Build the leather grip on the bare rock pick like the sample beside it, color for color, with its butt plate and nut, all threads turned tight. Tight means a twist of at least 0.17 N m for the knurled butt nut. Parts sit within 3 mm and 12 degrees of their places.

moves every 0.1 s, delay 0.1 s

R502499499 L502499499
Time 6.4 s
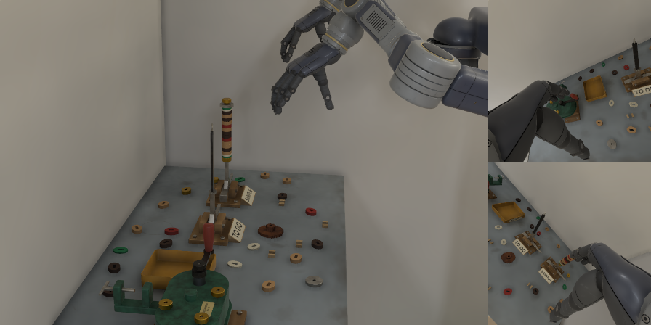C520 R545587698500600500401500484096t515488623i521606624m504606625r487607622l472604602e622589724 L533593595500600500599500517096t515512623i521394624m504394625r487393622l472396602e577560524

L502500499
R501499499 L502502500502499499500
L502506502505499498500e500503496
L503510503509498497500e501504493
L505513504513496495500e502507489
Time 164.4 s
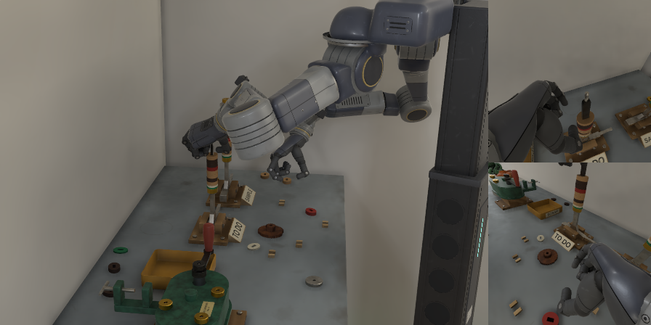C520 R538674681518587454407500464024t516520606i516574608m507543574r490540566l479539560e629626724 L478637639506586550599500488025t517480606i517426608m507456574r490460566l478461560e509587532

R527532508500491500500 L483501457499493500500e529485474
R521527506500492500500 L482504455500493500500e532485476
R514519504500494500500 L481505454500493500500e532485479
R509512503501496500500 L483505455500493500500e529485484
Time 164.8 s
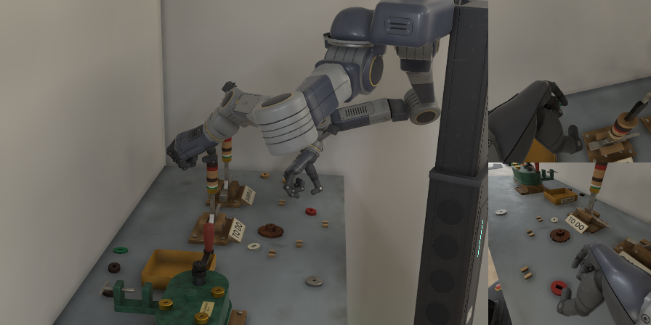C520 R547686684523587455411500454024t516520606i516574608m507543574r490540566l479539560e633627722 L469638620501587550600500499025t517480606i517426608m507456574r490460566l478461560e522580521

R505506501 L486504460500493500500e525487487
L490503467500494500500e519488491
L493501477499496500500
L496500487499498500500
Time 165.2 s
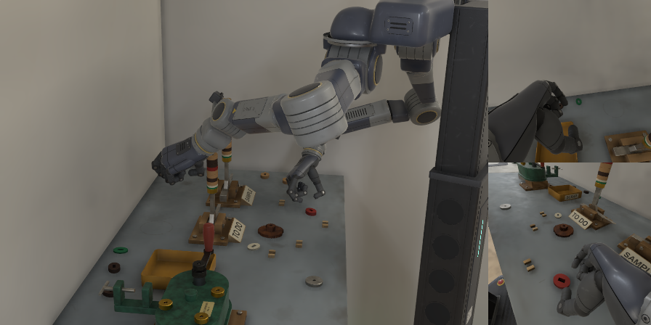C520 R548688684524587457412500452024t516520606i516574608m507543574r490540566l479539560e633627722 L464639605496587550600500508025t517480606i517426608m507456574r490460566l478461560e531574516

L499500494
hold
hold
hold
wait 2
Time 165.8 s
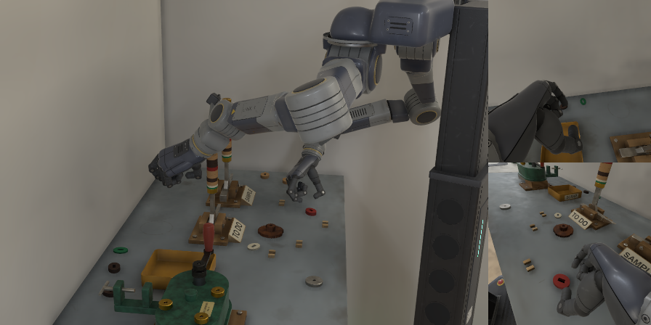C520 R548688684524587457412500452024t516520606i516574608m507543574r490540566l479539560e633627722 L463640604496587549600500509025t517480606i517426608m507456574r490460566l478461560e532574516

R500499499
hold
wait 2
R502502499
R503506498499500500500
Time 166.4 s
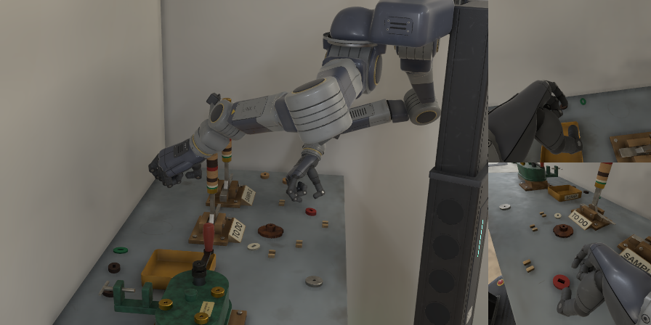C520 R548688684524587457412500452024t516520606i516574608m507543574r490540566l479539560e633627722 L463640604496587549600500509025t517480606i517426608m507456574r490460566l478461560e532574516

R504510496
R504513494
R504513494
R504510495
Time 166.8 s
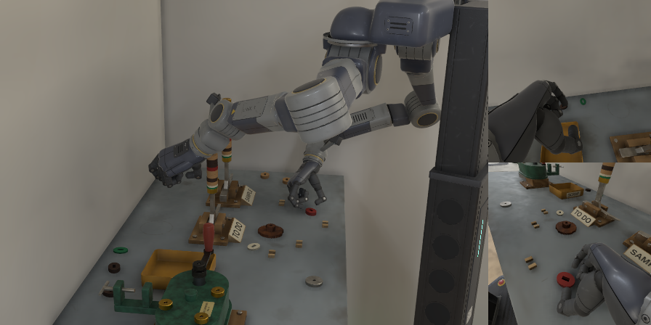C520 R549693682524586456412500452024t516520606i516574608m507543574r490540566l479539560e633628720 L463640604496587549600500509025t517480606i517426608m507456574r490460566l478461560e532574516

R503507496
R502504498
R502502499
hold
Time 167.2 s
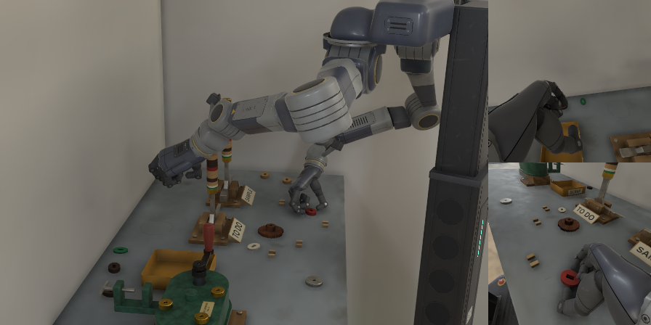C520 R550696681524586456412500452024t516520606i516574608m507543574r490540566l479539560e633629718 L463640604496587549600500509025t517480606i517426608m507456574r490460566l478461560e532574516

hold
Rt500503500i500496500
Rt501504500i501495500
Ri501495500
Rt501503500i501495500
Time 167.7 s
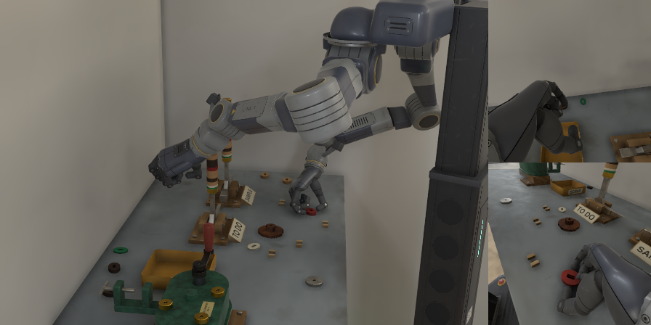C520 R550696680524586456412500452019t517523606i517570608m507543574r490540566l479539560e633629718 L463640604496587549600500509025t517480606i517426608m507456574r490460566l478461560e532574516

Rt500503500i500495500
Ri500495500
Rt500500501i500499500
Rt500500499i500498499
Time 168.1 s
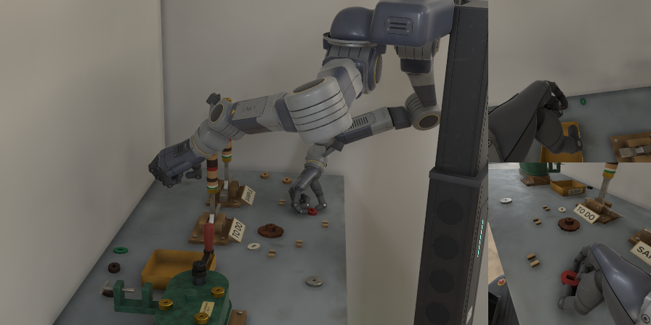C520 R550696681524586456412500452014t517525606i517565608m507543574r490540566l479539560e633629718 L463640604496587549600500509025t517480606i517426608m507456574r490460566l478461560e532574516

Rt500503499i501496498m500500497r500500497l501501498
Rt500505498i501495497
Rm500500497r500500497l501500497
Rt500506498i501493497m500500497r500500497l500500497
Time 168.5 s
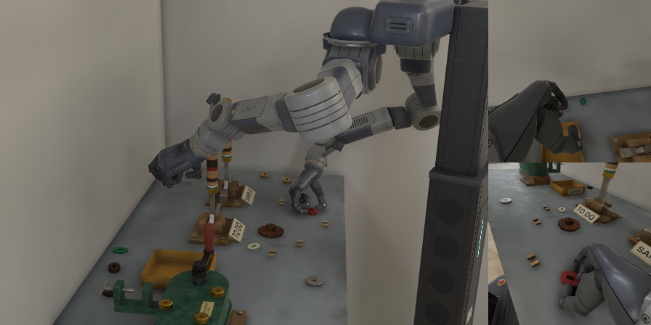C520 R550696681524586456412500452013t517526606i518565607m507543571r490540563l479540558e633629718 L463640604496587549600500509025t517480606i517426608m507456574r490460566l478461560e532574516

Ri501492498m500500497
Rm500500497r500500497l500500498
Rm500500497r500501497l500501498
hold
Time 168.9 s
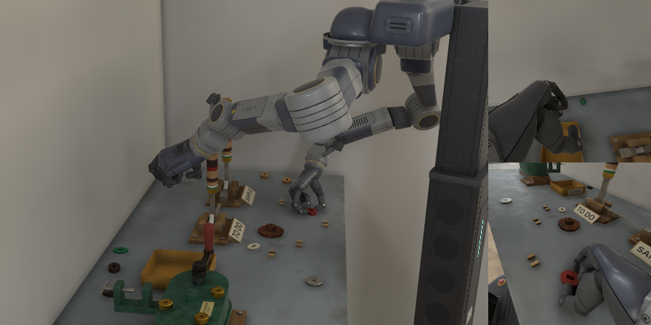C520 R550696680524586456412500452013t517527606i517566608m507543568r490540560l479539555e633629718 L463640604496587549600500509025t517480606i517426608m507456574r490460566l478461560e532574516

R501497500m500500497r500501498l500501498
R501494500
R500488500m500501498r500501498l500501498
R499481500
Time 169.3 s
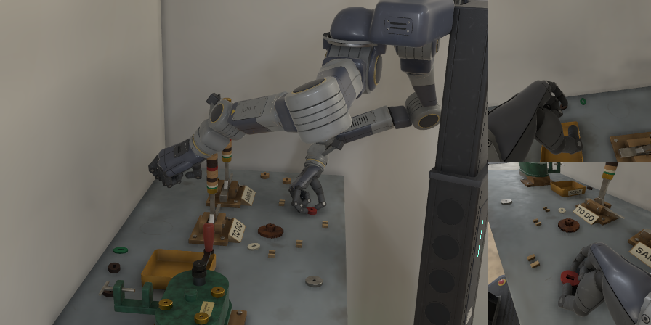C520 R550694681524586456412500453013t517527607i517565608m507543564r490541558l478541553e633629718 L463640604496587549600500509025t517480606i517426608m507456574r490460566l478461560e532574516

R495475498500502500500
R489471495500503500500m500501499r499501499e497494509
R480466492499505500500e490495510
R473464490499507500500
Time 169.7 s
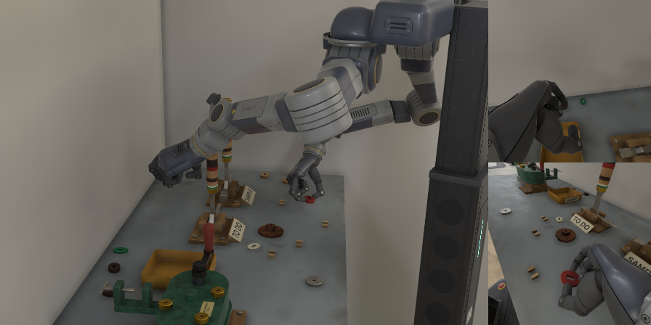C520 R546682679522587455410500456013t517527607i517566608m507545563r490542556l478542551e632626722 L463640604496587549600500509025t517480606i517426608m507456574r490460566l478461560e532574516

R469463488500509500500
R466462487500510501500
R466462487500510501500
R466462487500509500500
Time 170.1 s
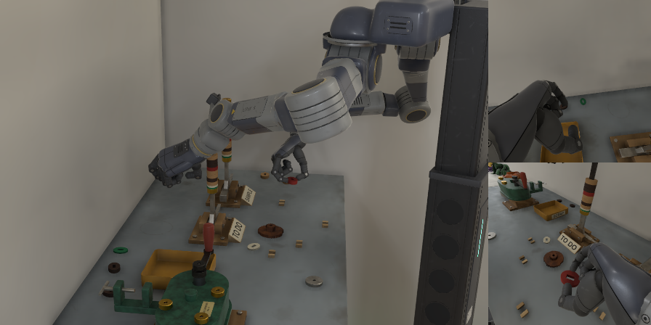C520 R531666674516586452405500468014t517527607i517566608m507545563r490542556l478542551e621626726 L463640604496587549600500509025t517480606i517426608m507456574r490460566l478461560e532574516

R466461487500509500500e463493511
R466461487500510501500e461490511
R466462487500510501500e460489508
R466462487499510500500e457486506
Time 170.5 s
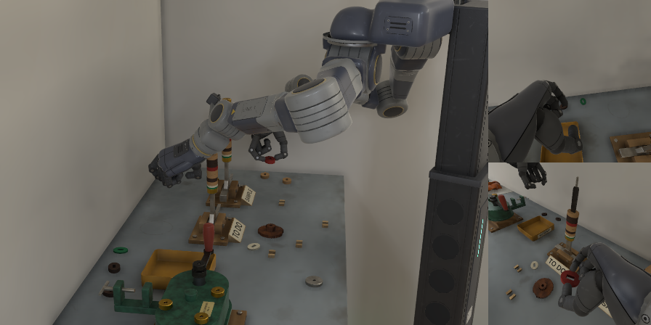C520 R515649668509587451402500481014t517527607i517566608m507545563r490542556l478542551e604622730 L463640604496587549600500509025t517480606i517426608m507456574r490460566l478461560e532574516

R466462487499510500500e456482504
R466462487500510501500e456480501
R466462487500510501500e456477499
R467463488500510500500
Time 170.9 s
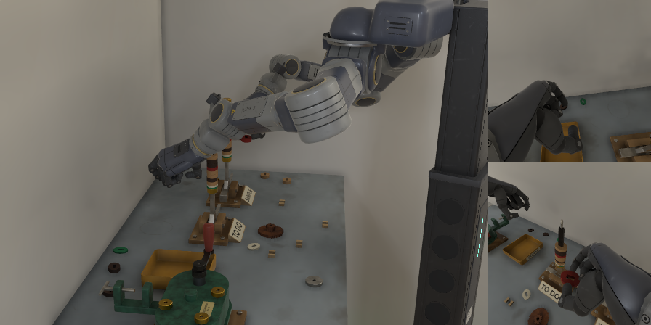C520 R499632663502587450400500496014t517527607i517566608m507545563r490542556l478542551e584613731 L463640604496587549600500509025t517480606i517426608m507456574r490460566l478461560e532574516

R470465489499509500500
R475470490499507501500
R484480493500505501500
R491488496500503501500
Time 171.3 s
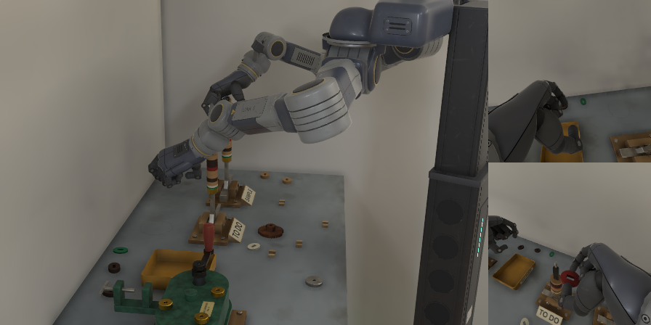C520 R486618658496586450400500508014t517527607i517566608m507545563r490542556l478542551e570604728 L463640603496587549600500509025t517480606i517426608m507456574r490460566l478461560e532574516

R497494499
R501498501500501500500
hold
hold
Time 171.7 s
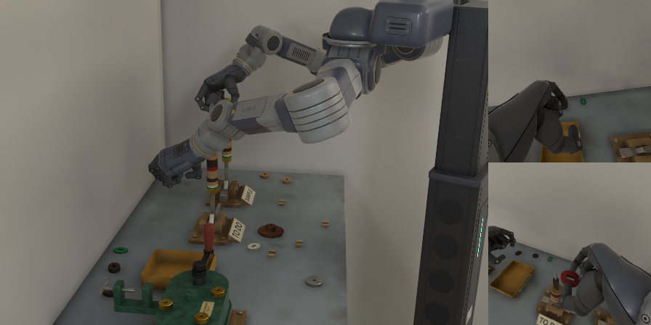C520 R484616657495586450401500510014t517527607i517566608m507545563r490542556l478542551e569603728 L463640604496587549600500509025t517480606i517426608m507456574r490460566l478461560e532574516

hold
hold
hold
R502500501
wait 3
R501500497
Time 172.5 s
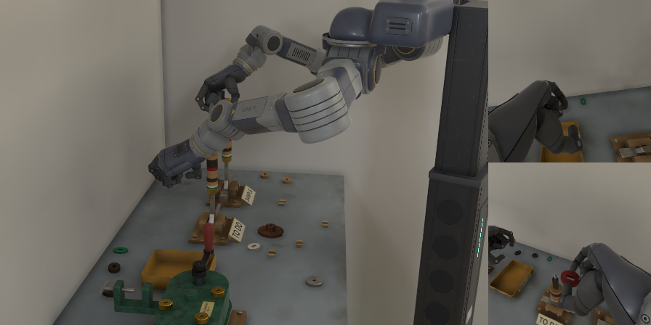C520 R484616657495586450401500510014t517527607i517566608m507545563r490542556l478542551e569603728 L463640604496587549600500509025t517480606i517426608m507456574r490460566l478461560e532574516

R500500494
R498500489
R496500485e489495493
R495502485
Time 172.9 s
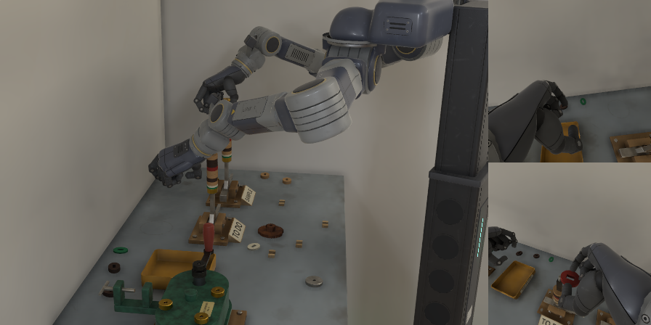C520 R483616654495586450401500510014t517527607i517566608m507545563r490542556l478542551e567603727 L463640604496587549600500509025t517480606i517426608m507456574r490460566l478461560e532574516

R496504488500501500500
R499508493
R501511497
R502512500
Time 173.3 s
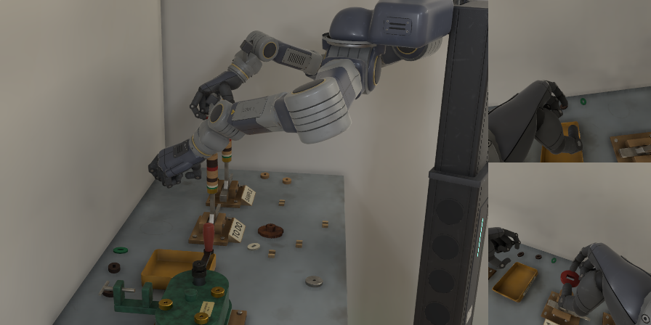C520 R481620649495587450401500511014t517527607i517566608m507545563r490542556l478542551e564604723 L463640603496587549600500509025t517480606i517426608m507456574r490460566l478461560e532574516

R502513500
R501514500
R501516501
R502522501e506509499
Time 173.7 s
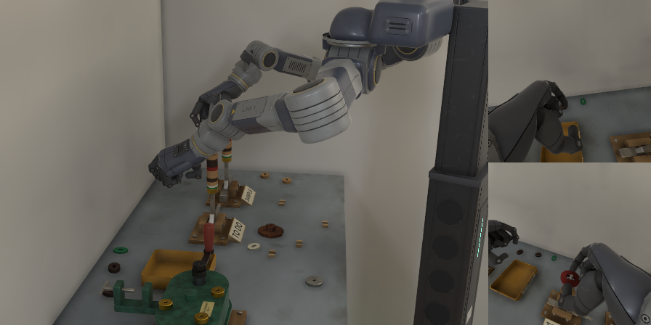C520 R481627649495587450401500511014t517527607i517566608m507545563r490542556l478542551e566607723 L463640604496587549600500508025t517480606i517426608m507456574r490460566l478461560e532574516

R502527500e508510499
R502528500
R501525500
R501517500
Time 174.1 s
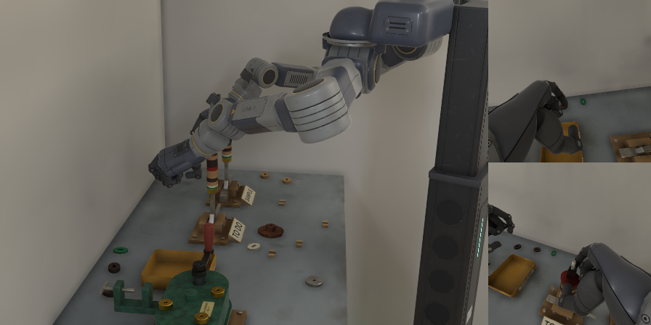C520 R481637649495586450401500511014t517527607i517566608m507545563r490542556l478542551e569611722 L463640604496587549600500508025t517480606i517426608m507456574r490460566l478461560e532574516

R502508500
hold
R502501500
hold
hold
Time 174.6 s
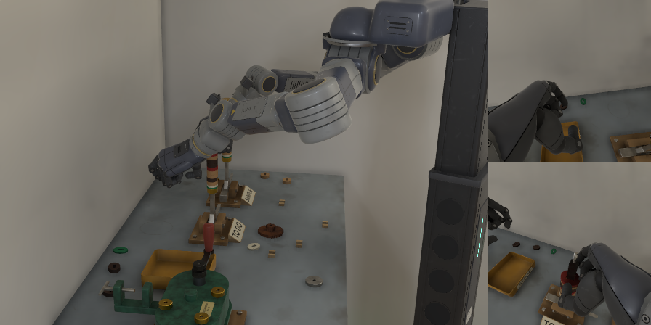C520 R481641649494586450401500511014t518527606i517566608m507545563r490542556l478542551e571614721 L463640603496587549600500509025t517480606i517426608m507456574r490460566l478461560e532574516

hold
Rt500502499i501496498
Rt499500500i500499500
Rt500498500i500501500
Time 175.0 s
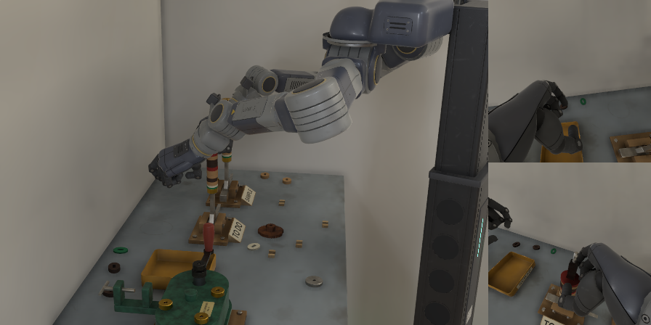C520 R481641649494587450401500511014t518527606i517566608m507545563r490542556l478542551e571614721 L463640604496587549600500509025t517480606i517426608m507456574r490460566l478461560e532574516

Rt499497500i499503500
Rt499495501i499504500
Rt499493500i499508499m500499503r500499502l500499501
Rt499496500m500499507r501497503l500500503
Ri500503499m500498507r500499506l500499503
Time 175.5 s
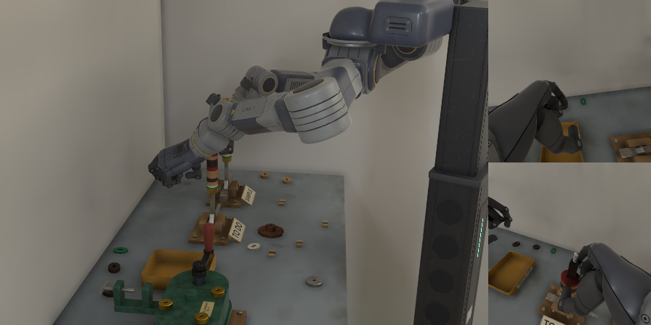C520 R481641649495587450401500511024t517520607i516573608m507544564r490542557l478541552e571614721 L463640603496587549600500509025t517480606i517426608m507456574r490460566l478461560e532574516

Rm500499507r500499504l501498506
R501499501m500500505r500500503
R501498501r500500502l500500503
R501496503r500500502l500500502
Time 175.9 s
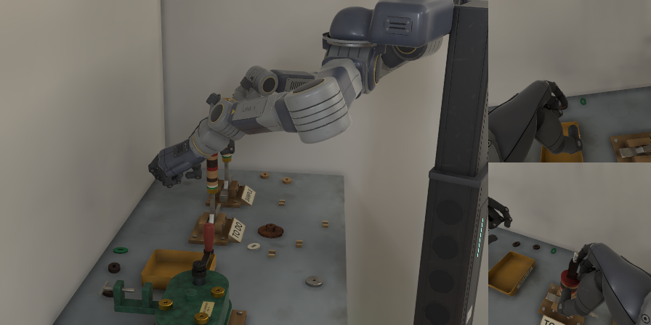C520 R481641649495587450401500511024t516520607i517574607m507543573r490540562l478539558e571614721 L463640603496587549600500509025t517480606i517426608m507456574r490460566l478461560e532574516

R502493505r500500502
R502489508500499500500r500500502
R501485511500497500500r500500502
R499482515500493500500
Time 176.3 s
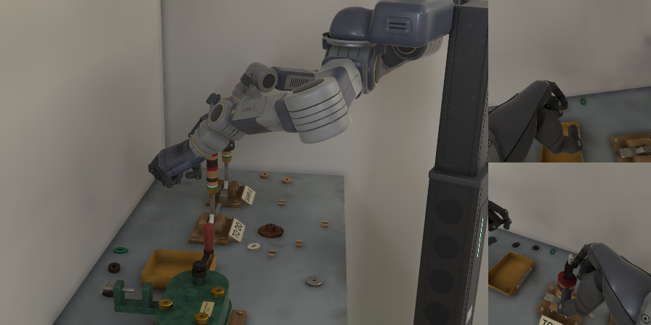C520 R481638651495587450401500510024t516520607i517574607m507544574r490540564l478539559e571613722 L463640603496587549600500509025t517480606i517426608m507456574r490460566l478461560e532574516

R497480518500489500500l501500500
R494478520500486500500
R493478521500483500500
R493477521500482500500
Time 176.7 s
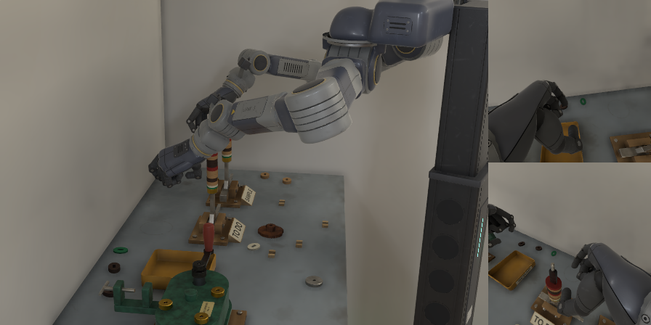C520 R479629660504587450400500492024t516520607i517574607m507544574r490540566l479539559e568605727 L463640604496587549600500509025t517480606i517426608m507456574r490460566l478461560e532574516

R492477519500483500500e486479500
R489477518500486500500e483478497
R483477514500492501500e481479493
R477477508500498501500
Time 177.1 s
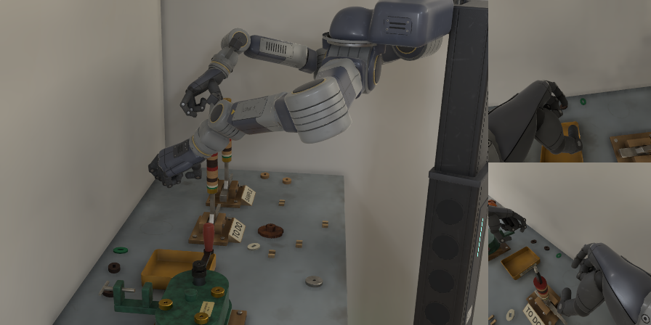C520 R475619668516587452405500469024t516520607i517574607m507544574r490540566l479539559e561595725 L463640604496587549600500509025t517480606i517426608m507456574r490460566l478461560e532574516

R471476499500503500500
R467476489500505500500
R466475480500505500500
R466474474
